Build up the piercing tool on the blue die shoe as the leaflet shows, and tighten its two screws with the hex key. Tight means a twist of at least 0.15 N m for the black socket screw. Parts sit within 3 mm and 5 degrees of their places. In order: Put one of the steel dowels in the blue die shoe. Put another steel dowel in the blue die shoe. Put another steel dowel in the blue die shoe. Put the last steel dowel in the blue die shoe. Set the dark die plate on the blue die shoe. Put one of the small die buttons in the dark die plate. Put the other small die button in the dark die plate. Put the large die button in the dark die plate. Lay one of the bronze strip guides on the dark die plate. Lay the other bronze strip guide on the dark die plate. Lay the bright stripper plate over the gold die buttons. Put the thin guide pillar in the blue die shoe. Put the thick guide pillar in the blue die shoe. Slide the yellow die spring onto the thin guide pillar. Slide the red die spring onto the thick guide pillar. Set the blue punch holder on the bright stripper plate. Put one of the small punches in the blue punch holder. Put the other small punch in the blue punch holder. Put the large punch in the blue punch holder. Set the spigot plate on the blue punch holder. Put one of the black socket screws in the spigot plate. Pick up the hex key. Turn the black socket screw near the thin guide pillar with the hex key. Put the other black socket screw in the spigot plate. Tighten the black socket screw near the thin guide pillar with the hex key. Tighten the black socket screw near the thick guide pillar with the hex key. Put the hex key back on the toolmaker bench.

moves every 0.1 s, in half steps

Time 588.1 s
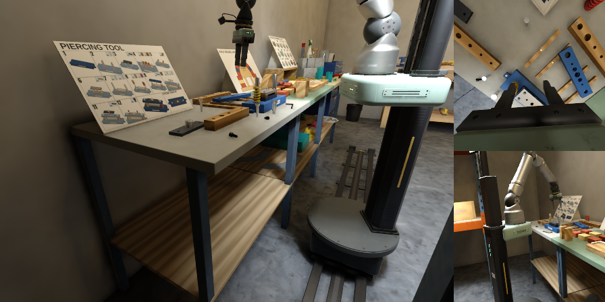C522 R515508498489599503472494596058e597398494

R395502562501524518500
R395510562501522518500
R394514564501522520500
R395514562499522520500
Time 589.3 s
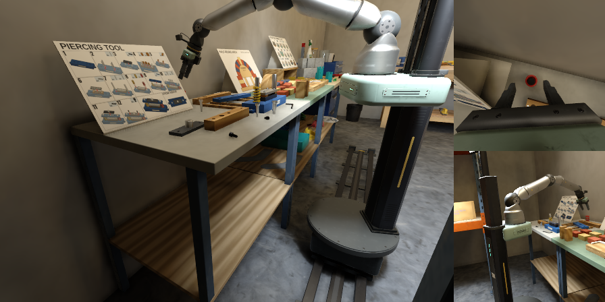C522 R448523538454588512523499597058e561446509

R466562519499506508500
R487542506
hold
R498504500500500502500
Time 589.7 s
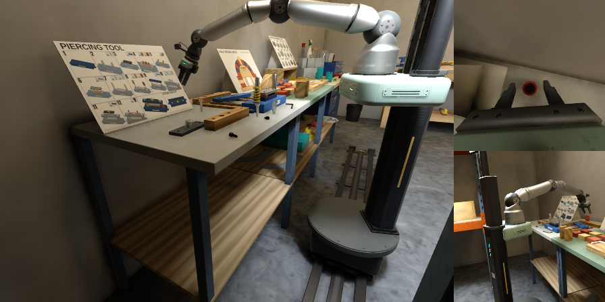C522 R445530539452587512524500597058e558457510

R500502500
hold
hold
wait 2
R502514498
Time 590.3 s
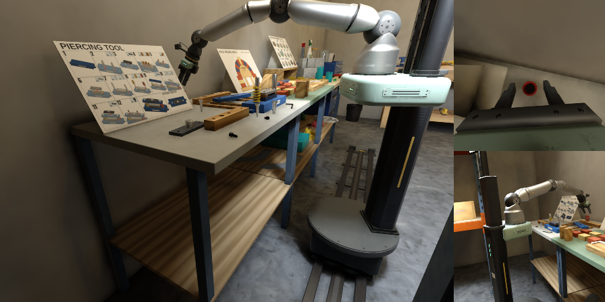C522 R445531539452587512524500597058e558456510

R502530498
R502542498
R500544500
R500534500
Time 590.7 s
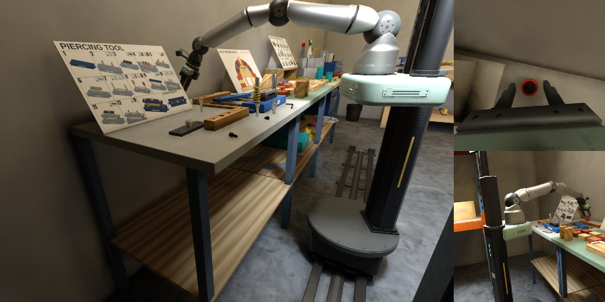C522 R446539539452587512524500597058e558460510

R500522500
R500510500
hold
hold
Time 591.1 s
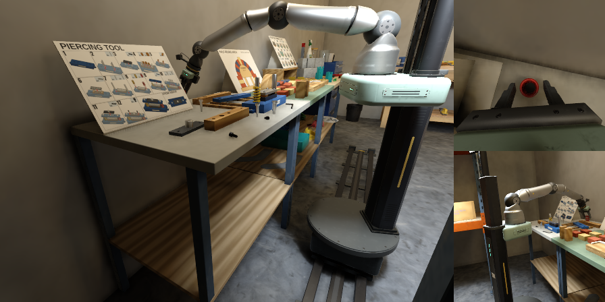C522 R446542539452587512524500597058e557462511

hold
R500500500500500500460
R500500500500500500460
R500500500500500500460
R500500500500500500465
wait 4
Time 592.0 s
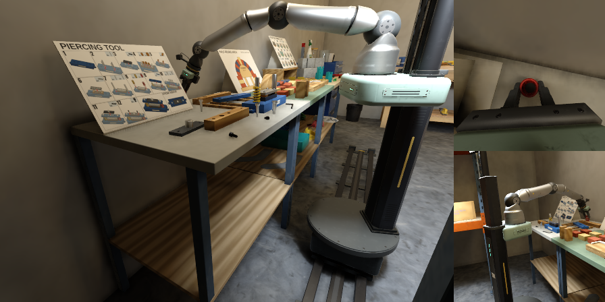C522 R446542539452587512524500597035e557462511

R502474500500500500504
R504446499500502500500
R516414499500504500500
R537400496500506498500
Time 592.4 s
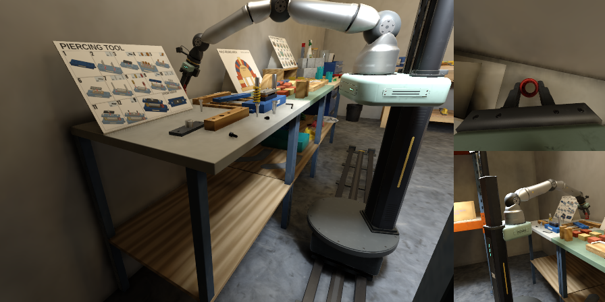C522 R447531539452587513526500597035e559453510

R562400494498512498500
R584418492498518498500
R601438490499520496500
R611452490499522496500
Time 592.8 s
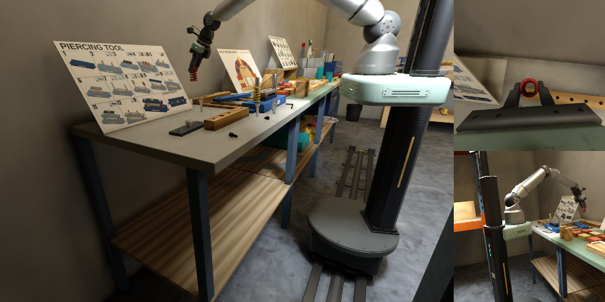C522 R462514537454587517535500594035e571425503

R617468491499524496500
R621480490499524496500
R621486490499524496500
R621488490500524498500
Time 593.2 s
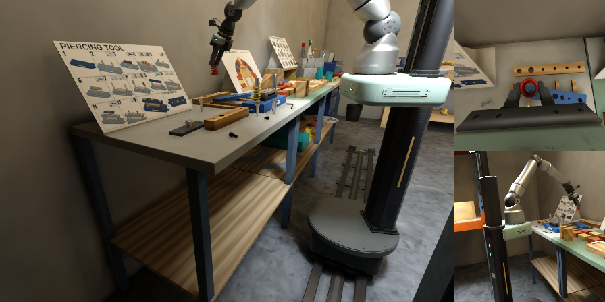C522 R491507535460588524553501585035e586407494

R623490490500526498500
R624490488500526498500
R622490488502526498500
R621488490502526500500
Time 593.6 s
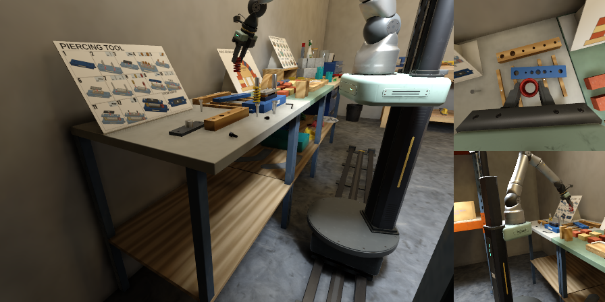C522 R518505533465588532568500573035e602396483

R621488490502524500500
R621490490502524500500
R619494489502524500500
R613500490502524500500e574478482
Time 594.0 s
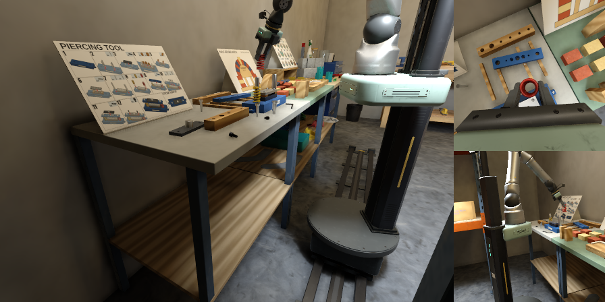C522 R542502530470587538579500561035e620389475

R586512494504518501500e547488485
R553522497504512501500e512500478
R525516498e497504481
R508504499e497502493
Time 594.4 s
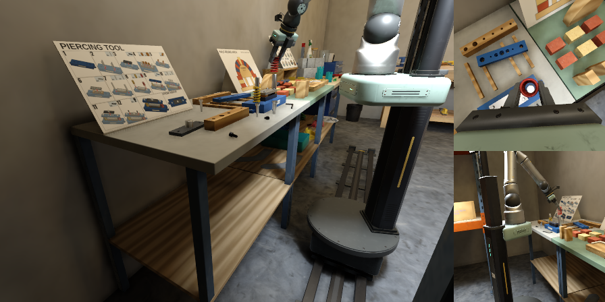C522 R558506529474586543586500552035e625388472

hold
hold
hold
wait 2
R500508498
